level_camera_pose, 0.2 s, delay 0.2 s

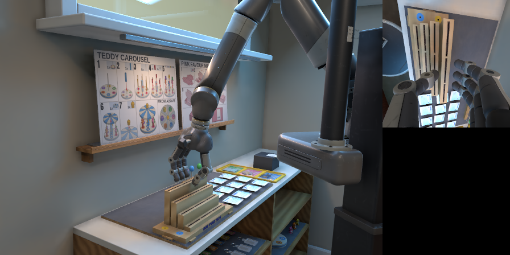R 1 323 1062, -17 98 11, -82 -20 53, 32, tips 0 -29 176, 30 26 178, 0 26 178, -30 26 178. Base. Camera 478, 0 14 99, 100 -3 0
R500581516483598511418480553032t500500500i500500500m500500500r500500500 B500500500

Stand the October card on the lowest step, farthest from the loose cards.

R511575533483598510418480553050t500491500i500509500m500509500r500510500
